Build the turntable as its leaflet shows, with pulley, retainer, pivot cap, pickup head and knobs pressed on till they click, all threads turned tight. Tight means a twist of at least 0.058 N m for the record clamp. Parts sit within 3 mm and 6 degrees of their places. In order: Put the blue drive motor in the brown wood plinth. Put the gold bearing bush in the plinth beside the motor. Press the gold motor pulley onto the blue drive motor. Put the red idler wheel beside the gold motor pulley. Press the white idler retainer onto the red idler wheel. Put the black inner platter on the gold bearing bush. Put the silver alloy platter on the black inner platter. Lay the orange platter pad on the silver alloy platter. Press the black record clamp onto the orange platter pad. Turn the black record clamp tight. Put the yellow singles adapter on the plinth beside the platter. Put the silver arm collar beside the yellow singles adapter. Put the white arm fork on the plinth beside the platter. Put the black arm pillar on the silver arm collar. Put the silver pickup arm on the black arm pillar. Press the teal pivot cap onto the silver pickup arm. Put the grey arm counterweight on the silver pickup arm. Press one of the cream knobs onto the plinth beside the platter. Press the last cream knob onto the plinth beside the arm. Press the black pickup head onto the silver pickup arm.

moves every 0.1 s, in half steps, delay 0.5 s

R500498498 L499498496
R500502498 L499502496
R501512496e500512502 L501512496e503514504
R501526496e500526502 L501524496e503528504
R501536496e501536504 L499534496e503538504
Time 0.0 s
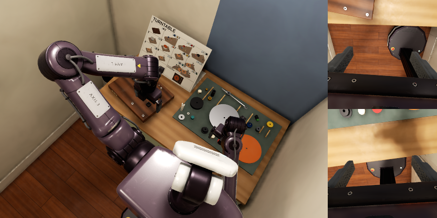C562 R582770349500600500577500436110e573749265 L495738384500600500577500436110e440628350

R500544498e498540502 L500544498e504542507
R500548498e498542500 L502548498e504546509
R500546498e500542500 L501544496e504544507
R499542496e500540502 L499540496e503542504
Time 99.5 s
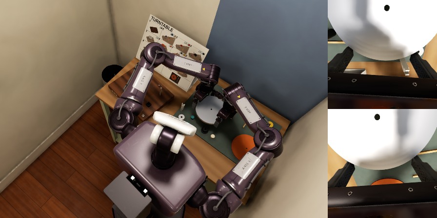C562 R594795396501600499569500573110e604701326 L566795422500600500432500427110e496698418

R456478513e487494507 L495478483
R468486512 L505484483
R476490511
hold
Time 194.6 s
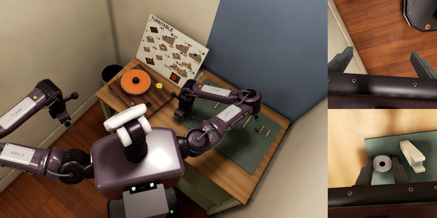C562 R544819407500600499564500577035e602717377 L397778378500600500554500416110e361698315

R452432544e453444550
R435446562e429434565
R428454567e425444562
R428458567e419448555
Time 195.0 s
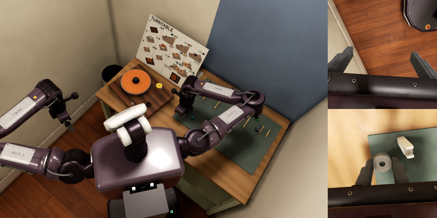C562 R543807407500600500564500577035e604714373 L397778378500600500554500416110e361698315

R430460567e414452548
R433462564502498502500e416464541
R435468562e419478536
R448478549
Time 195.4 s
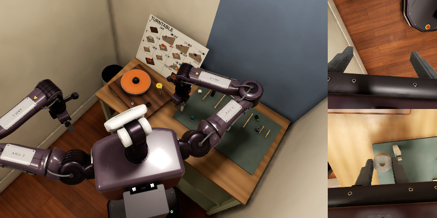C562 R534791416500600499564500577035e596703381 L397778378500600500554500416110e361699315

R466488533
R485494515
hold
R504498497
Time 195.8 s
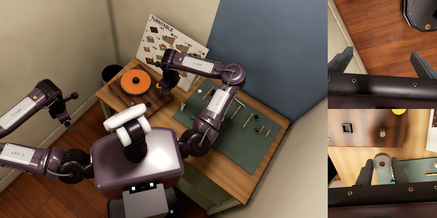C562 R519783431500600499564500577035e578693392 L396778378500600500554500416110e361698315

hold
hold
hold
hold
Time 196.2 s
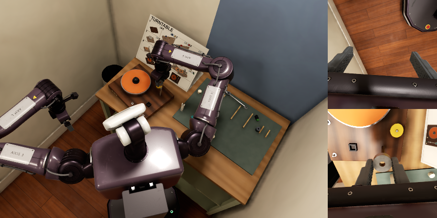C562 R510780439500600500564500577035e568691396 L396778378500600500554500416110e361698315

R504500497
hold
hold
hold
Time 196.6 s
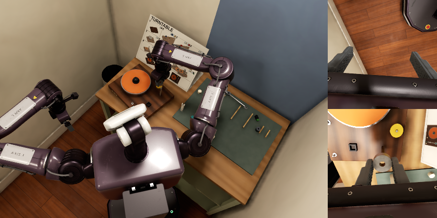C562 R510779439500600500564500577035e568691396 L397778378500600500554500416110e361698315

R509514492
R516528487
R514532489
R506528497500500500500
R502522500
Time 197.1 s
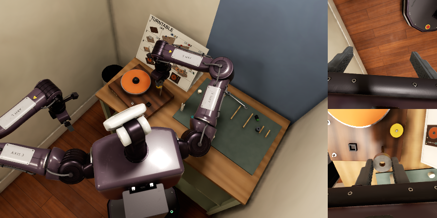C562 R510780439500600500564500577035e568691396 L396778378500600500554500416110e361698315

R502514498
R502510498
R502510498
hold
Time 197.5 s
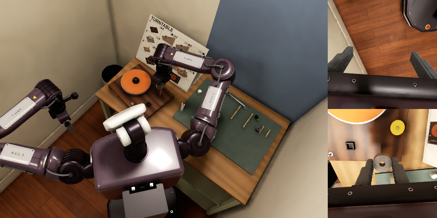C562 R512785438500600500564500577035e570694396 L396778378500600500554500416110e361698315

hold
hold
hold
hold
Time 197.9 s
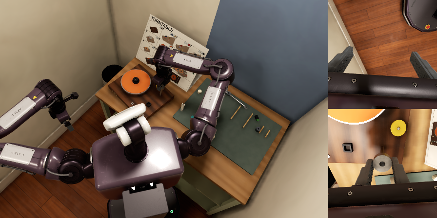C562 R512789438500600500564500577035e570696397 L396778378500600500554500416110e361698315

hold
R502498498
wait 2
R502520498
R502544498
R502556498e486520511
R502554498
R502552498
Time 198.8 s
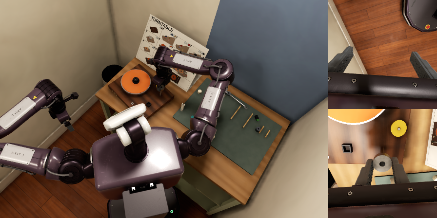C562 R512789438500600500564500577035e570696397 L396778378500600500554500416110e361698315

R502548498
R502538498
R502526498
R502512498
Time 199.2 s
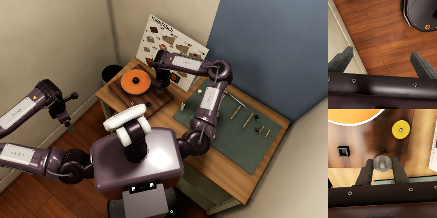C562 R512797438500600500564500577035e568699399 L396778378500600500554500416110e361699315

hold
hold
R502500498500500500510
hold
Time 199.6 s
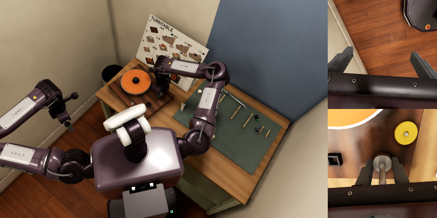C562 R512808438500600500564500577035e567705400 L396778378500600500554500416110e361699315

hold
hold
hold
hold
R502484498
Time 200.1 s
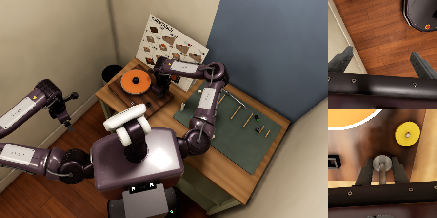C562 R512810438500600500564500577035e567705401 L396778378500600500554500416110e361699315

R502460498
R502434498
R502414500e507456486
R509408494500500500484
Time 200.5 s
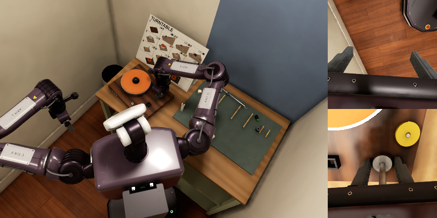C562 R512810438500600500564500577045e567706401 L396778378500600500554500416110e361699315

R522416486498498500500
R542448475498496500500
R564492465500492500500
R581524456500492500500
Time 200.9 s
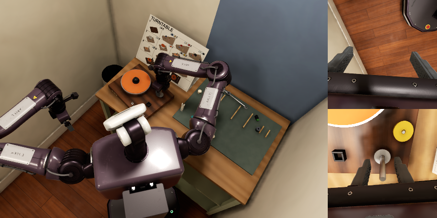C562 R512799438500600500564500577045e568702399 L396778378500600500554500416110e361699315

R585536455500492500500e568516460
R581536456500490500500e559518460
R573532457500490498500
R560530464500494498500
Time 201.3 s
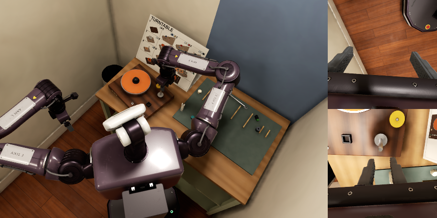C562 R518785434500600500562500579029e575694394 L396778378500600500554500416110e361699315

R544524473500496500500
R528514484
hold
R502500498
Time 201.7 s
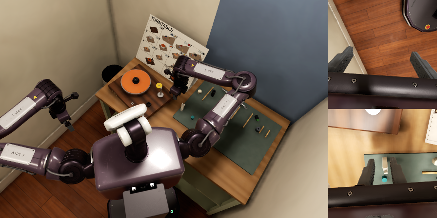C562 R536793425500600500556500583029e591698385 L397778378500600500554500416110e361698315

hold
hold
hold
R502516498500496500500
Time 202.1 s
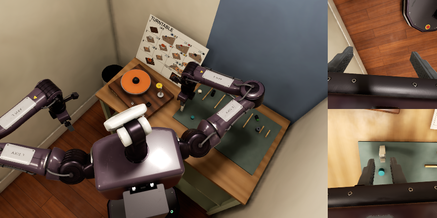C562 R545797420500600500554500584029e599703378 L397778378500600500554500416110e361698315

R502534498
R502542498500496500500
R502540498e496524511
R502536498e494526511
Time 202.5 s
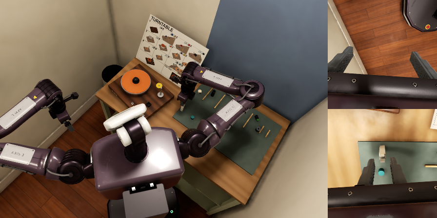C562 R544797420500600500554500584029e599703378 L397778378500600500554500416110e361698315

R502532498e496520509
R500518498e495512507
hold
hold
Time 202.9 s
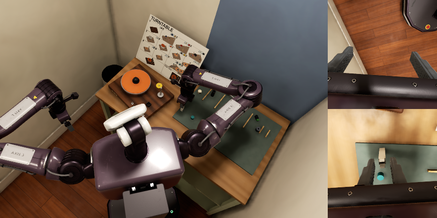C562 R545805420500600499551500586029e598705379 L397778378500600500554500416110e361698315

R500498498502500500478
hold
R502498498
hold
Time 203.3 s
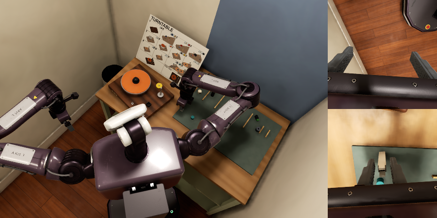C562 R545810420500600499551500586029e598709380 L397778378500600500554500416110e361699315

hold
hold
hold
hold
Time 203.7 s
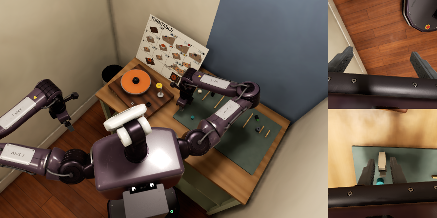C562 R544810420500600500551500586029e598709380 L397778378500600500554500416110e361699315

R491474498500502500500
R477448498500504500500
R447442500500508500500
R418452500498512500500
R402460501498514500500
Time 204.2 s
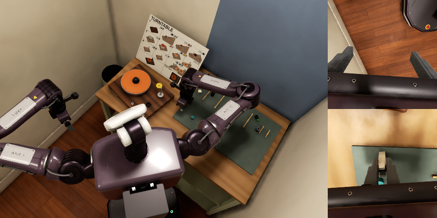C562 R545810420500600500551500586013e598709380 L397778378500600500554500416110e361699315

R400464501500514500500e425472552
R400468501500514500500e420474548
R400472501500514502500e414470541
R402476501500514502500e411466534
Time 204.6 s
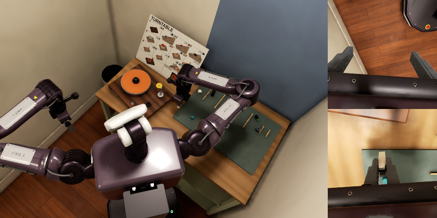C562 R537800420500600500555500583013e596706382 L397778378500600500554500416110e361699315

R413478501500514500500
R431482499500510500500
R453488499500506502500
R478494500500504502500
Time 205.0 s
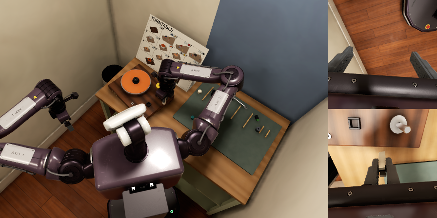C562 R514793421501600499564500577013e581701393 L396778378500600500554500416110e361699315

hold
R504498499
hold
hold
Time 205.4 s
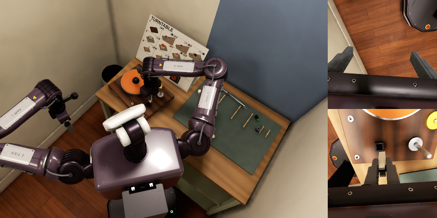C562 R496789421501600499571500571013e564696399 L396778378500600500554500416110e361699315

hold
hold
hold
hold
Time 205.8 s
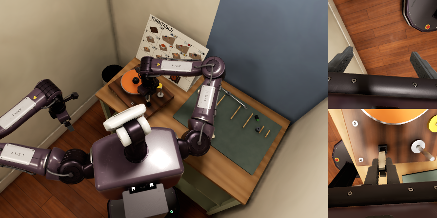C562 R495789422500600499572500570013e561696400 L397778378500600500554500416110e361699315

R506514497501500494500
R507528495501500485500e455494509
R504534497501500485500e444486507
R498530498502498487500
R500522498
R502514498
R500506498
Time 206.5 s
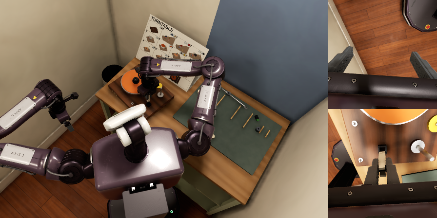C562 R495790422502600500572499570013e560696400 L397778378500600500554500416110e361699315

R498502498
R500502498500500508500
R502502498499502516500
R508504498501502516500e546518497
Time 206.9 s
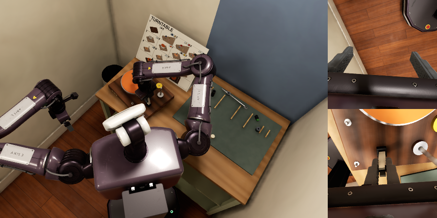C562 R494797421512599500570492570013e551695402 L396778378500600500554500416110e361698315

R507504496500500512500
R506502497499500506500
R502500500
hold
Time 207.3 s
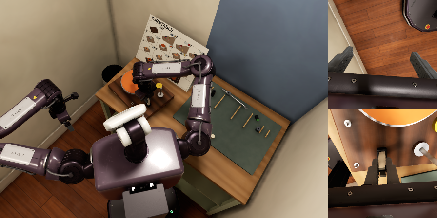C562 R494797421509600500571493570013e552696402 L396778378500600500554500416110e361698315

hold
hold
hold
R504498497
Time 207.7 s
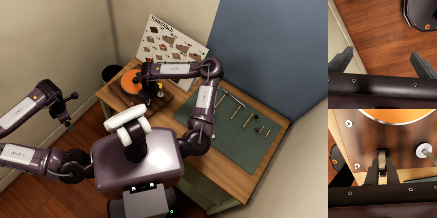C562 R495798421500600500572500570013e560699401 L397778378500600500554500416110e361699315

R506500499
R504500499
hold
hold
R502508498
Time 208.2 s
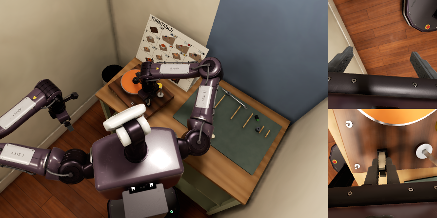C562 R495799421501600500572500570013e559699401 L396778378500600500554500416110e361699315

R504516497
hold
hold
R502502498
